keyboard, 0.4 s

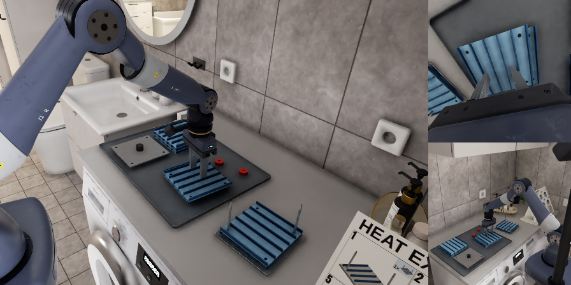R -18 547 763, 0 100 -1, -56 0 83, 47. Base. Camera 618, 3 51 86, 100 -5 0

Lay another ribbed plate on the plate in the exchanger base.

> f21
